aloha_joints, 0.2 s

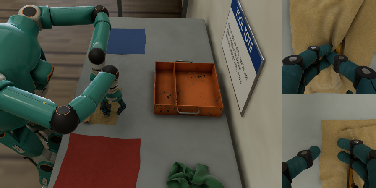R joints 97 49 -77 102 88 -83 -106, 471 -89 48, -1 0 -100, -100 0 1, 26, tips 0 -22 145, 12 21 147, -12 21 147. L joints 98 41 -77 110 -94 83 90, 402 14 49, -1 -4 -100, 100 -1 -1, 0, tips 0 5 146, 12 -5 147, -12 -4 147. Torso joints 441. Base. Camera 633 -927 1022, -3 70 -71, 100 4 0
[1.718, 0.711, -1.343, 1.918, -1.646, 1.451, 1.569, 0.00, 0.000, 0.005, 0.146, 0.012, -0.005, 0.147, -0.012, -0.004, 0.147, 1.694, 0.859, -1.347, 1.776, 1.533, -1.455, -1.857, 0.21, 0.000, -0.022, 0.145, 0.012, 0.021, 0.147, -0.012, 0.021, 0.147, 0.441, 0.000, 0.000, 0.000]

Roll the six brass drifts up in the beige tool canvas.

[1.710, 0.767, -1.316, 2.025, -1.696, 1.410, 1.632, 0.00, 0.000, -0.027, 0.124, 0.012, 0.022, 0.132, -0.012, 0.021, 0.132, 1.693, 0.859, -1.347, 1.776, 1.533, -1.455, -1.858, 0.21, 0.000, -0.022, 0.145, 0.012, 0.021, 0.147, -0.012, 0.021, 0.147, 0.441, 0.000, 0.000, 0.000]
